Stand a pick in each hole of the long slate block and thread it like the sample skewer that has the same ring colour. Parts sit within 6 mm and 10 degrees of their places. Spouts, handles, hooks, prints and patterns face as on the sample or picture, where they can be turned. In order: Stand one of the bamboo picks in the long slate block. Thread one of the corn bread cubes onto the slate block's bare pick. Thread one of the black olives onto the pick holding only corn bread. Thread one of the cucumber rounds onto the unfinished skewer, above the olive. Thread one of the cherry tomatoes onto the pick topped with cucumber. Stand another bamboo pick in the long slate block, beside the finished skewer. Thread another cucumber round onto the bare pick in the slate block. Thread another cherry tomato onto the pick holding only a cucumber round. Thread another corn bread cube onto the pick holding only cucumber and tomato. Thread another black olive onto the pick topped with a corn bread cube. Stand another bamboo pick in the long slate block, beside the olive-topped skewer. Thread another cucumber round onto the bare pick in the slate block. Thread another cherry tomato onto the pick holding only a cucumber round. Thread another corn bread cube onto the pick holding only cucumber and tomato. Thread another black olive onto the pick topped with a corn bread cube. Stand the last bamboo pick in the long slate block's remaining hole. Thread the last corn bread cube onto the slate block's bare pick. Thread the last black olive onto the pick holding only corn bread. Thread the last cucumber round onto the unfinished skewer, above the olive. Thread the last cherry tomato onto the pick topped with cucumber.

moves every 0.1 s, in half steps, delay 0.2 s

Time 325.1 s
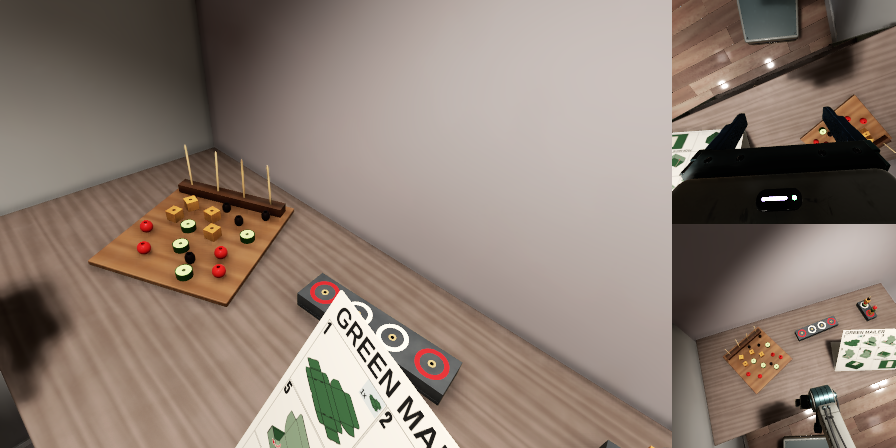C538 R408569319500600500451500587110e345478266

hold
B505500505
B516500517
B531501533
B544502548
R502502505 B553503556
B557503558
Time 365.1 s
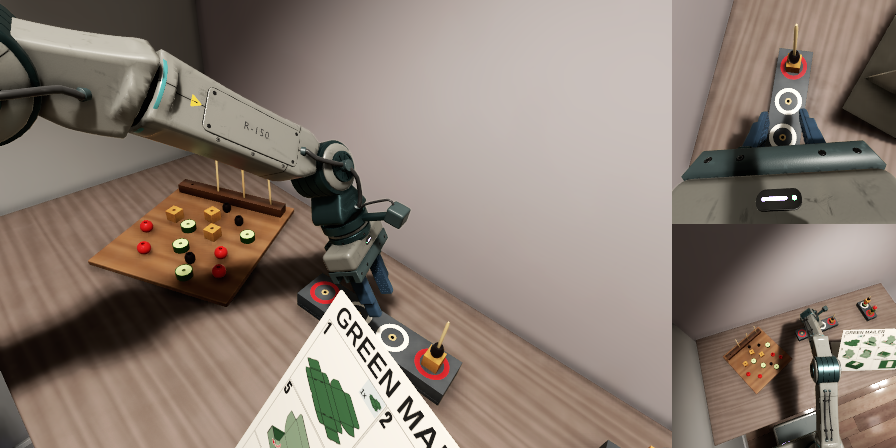C538 R524619356545587478456500410043e432526327

R422500567499504502500
R422502567
R424502568500504500500
R424504568
R424504568500502500500
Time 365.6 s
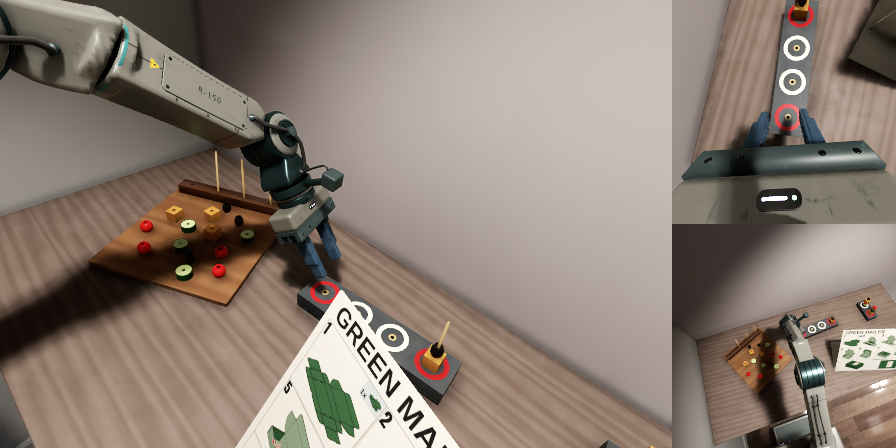C538 R501619377544586476453500412043e421522338

R424506568499504502500
R424506568
R424508568500504500500
R424508568
R427510566502502501500
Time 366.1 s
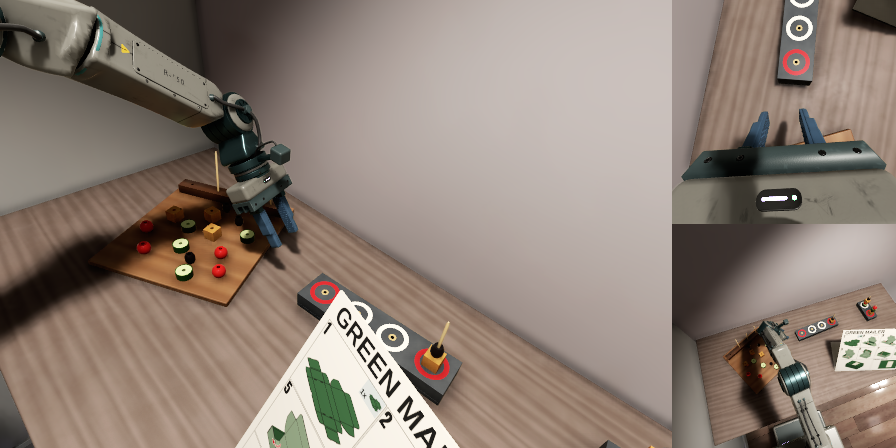C538 R480620396544586475450500413043e411524348

R434512560502504501500
R448516547500504500500
R463518532
R480516517500502500500
R495510504
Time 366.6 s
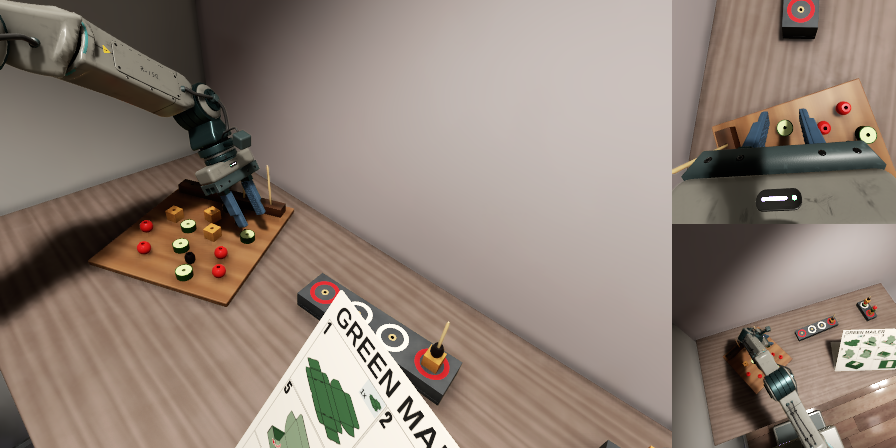C538 R466624409543586474448500415043e404530356

hold
hold
R500500500
hold
R500504500
R500518500
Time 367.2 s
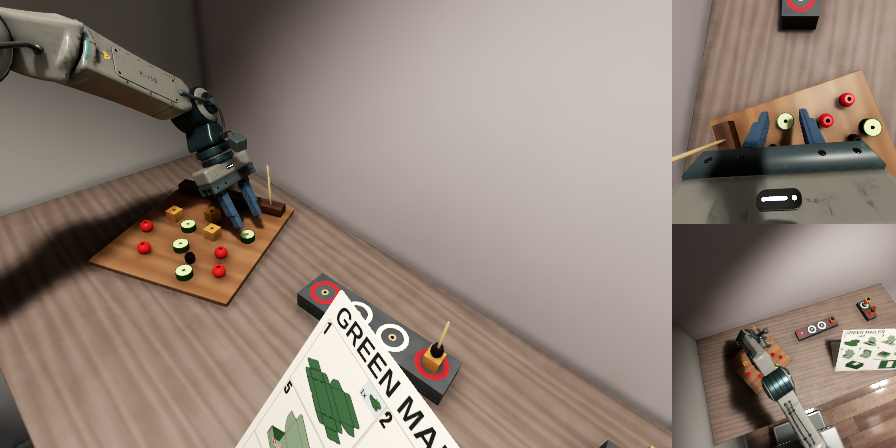C538 R466626409543587474447500415043e403531357

R500534500
R499544502
R499544502
R499532502
R498518499
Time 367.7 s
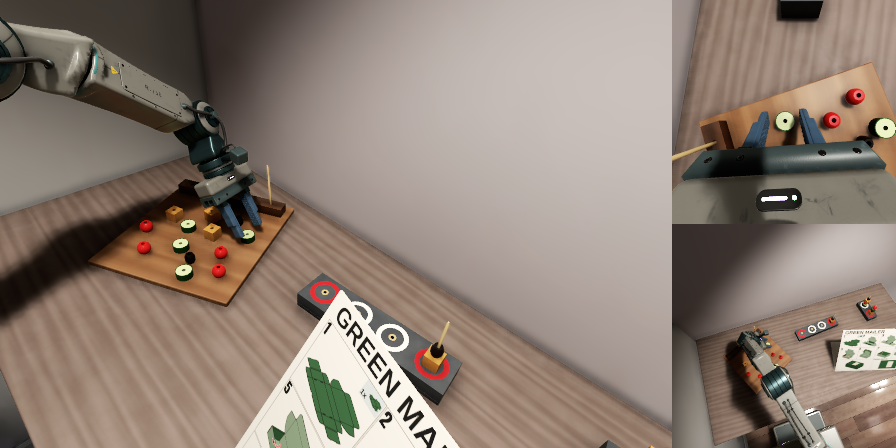C538 R466634410543587474447500415043e404536359

R498508499
hold
hold
R500498500500500500481
hold
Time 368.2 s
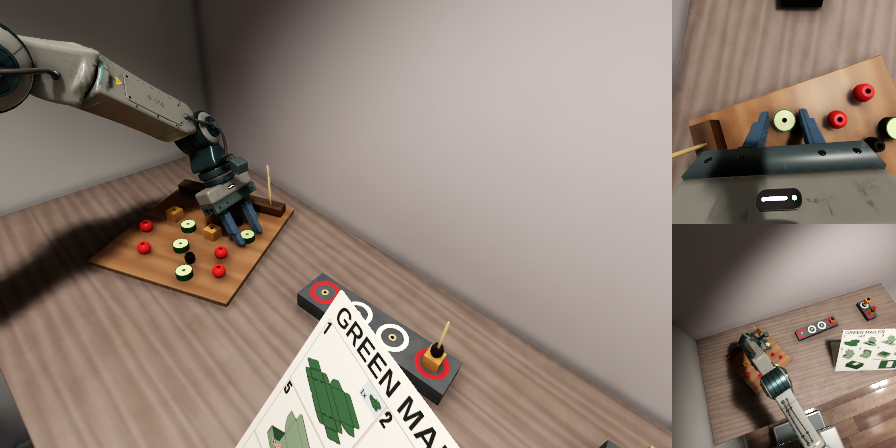C538 R465637410543587474447500415043e404538360

hold
hold
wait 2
R505478496
R512456490
R531446471
